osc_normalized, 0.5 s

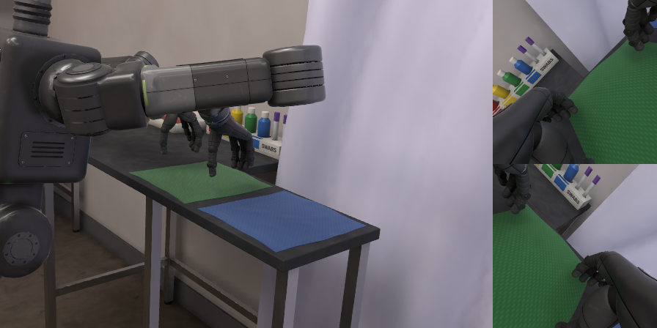R 452 -93 58, 0 0 -100, 98 21 1, 70, tips 15 4 124, 21 89 125, 4 90 125, -12 90 122, -28 90 109. L 458 94 57, 0 0 -100, -98 21 0, 70, tips 15 -4 124, 21 -89 125, 4 -89 126, -13 -90 122, -27 -91 109. Base. Camera -374 -1076 445, 64 71 -28, 75 -65 7

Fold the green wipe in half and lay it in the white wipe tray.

[-0.006, -0.045, -0.182, 0.000, 0.000, 0.000, -0.46, 0.000, 0.000, 0.000, 0.000, 0.000, 0.000, 0.000, 0.000, 0.000, 0.000, 0.000, 0.000, 0.000, 0.000, 0.000, -0.003, -0.043, -0.179, 0.000, 0.000, 0.000, -0.46, 0.000, 0.000, 0.000, 0.000, 0.000, 0.000, 0.000, 0.000, 0.000, 0.000, 0.000, 0.000, 0.000, 0.000, 0.000, 0.000, 0.000, 0.000]
